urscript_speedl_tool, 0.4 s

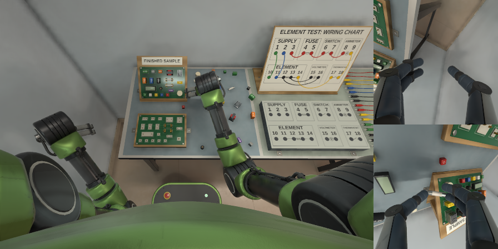R 30 703 488, -47 81 36, -88 -39 -29, 29, tips 0 -23 145, 12 20 145, -12 26 147. L -419 651 261, 3 91 42, -93 18 -33, 48, tips 0 33 145, 12 -32 147, -12 -32 147. Base. Head 0 65. Camera 741, 0 91 42, 100 0 0

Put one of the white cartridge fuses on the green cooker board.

speedl(in_tool([0.053, 0.051, -0.010, -0.13, -0.54, 1.78]), a=5) # right
rq_move(226) # right
set_thumb([0.000, 0.000, 0.000]) # right
set_index([0.000, 0.000, 0.000]) # right
set_middle([0.000, 0.000, 0.000]) # right
speedl(in_tool([0.000, 0.000, 0.000, 0.00, 0.00, 0.00]), a=5) # left
rq_move(158) # left
set_thumb([0.000, 0.000, 0.000]) # left
set_index([0.000, 0.000, 0.000]) # left
set_middle([0.000, 0.000, 0.000]) # left
set_base([0.000, 0.000, 0.000])
set_head([0.00, 0.00])
